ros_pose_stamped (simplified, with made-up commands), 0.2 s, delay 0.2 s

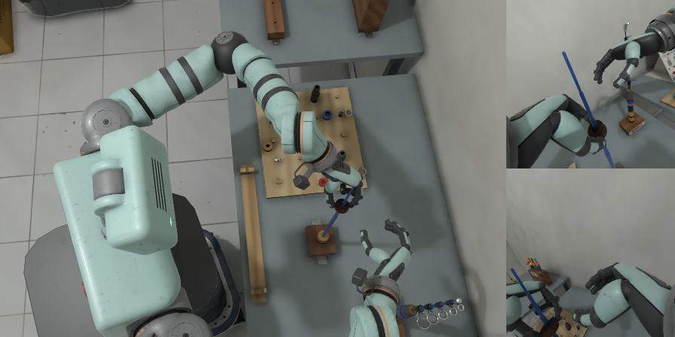R 516 -174 411, 4 87 -50, 100 -5 -1, 38, tips 13 14 104, 18 65 105, 3 65 106. L 489 -93 369, -16 -43 -89, -93 36 0, 14, tips 12 -21 104, 13 -58 105, 5 -37 56. Base. Camera 225 -274 1305, 12 32 -94, 93 -37 0
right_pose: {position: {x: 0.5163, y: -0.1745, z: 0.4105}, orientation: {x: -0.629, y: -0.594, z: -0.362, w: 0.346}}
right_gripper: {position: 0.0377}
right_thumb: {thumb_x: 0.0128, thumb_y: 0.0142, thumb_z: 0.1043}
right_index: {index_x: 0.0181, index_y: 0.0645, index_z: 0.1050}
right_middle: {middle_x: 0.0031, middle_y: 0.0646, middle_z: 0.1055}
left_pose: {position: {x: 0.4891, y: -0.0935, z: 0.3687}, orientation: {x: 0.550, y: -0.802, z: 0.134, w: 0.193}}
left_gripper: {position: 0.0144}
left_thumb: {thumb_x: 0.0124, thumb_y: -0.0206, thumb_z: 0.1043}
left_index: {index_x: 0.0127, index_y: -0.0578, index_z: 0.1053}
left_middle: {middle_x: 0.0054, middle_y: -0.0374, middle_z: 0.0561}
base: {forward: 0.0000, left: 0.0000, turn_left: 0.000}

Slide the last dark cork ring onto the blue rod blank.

right_pose: {position: {x: 0.5164, y: -0.1743, z: 0.4105}, orientation: {x: -0.629, y: -0.594, z: -0.362, w: 0.346}}
right_thumb: {thumb_x: 0.0129, thumb_y: 0.0140, thumb_z: 0.1043}
right_index: {index_x: 0.0181, index_y: 0.0646, index_z: 0.1050}
left_pose: {position: {x: 0.4894, y: -0.0936, z: 0.2693}, orientation: {x: 0.550, y: -0.802, z: 0.133, w: 0.194}}
left_gripper: {position: 0.0057}
left_thumb: {thumb_x: 0.0126, thumb_y: -0.0265, thumb_z: 0.1033}
left_index: {index_x: 0.0134, index_y: -0.0521, index_z: 0.1042}
left_middle: {middle_x: 0.0054, middle_y: -0.0375, middle_z: 0.0561}
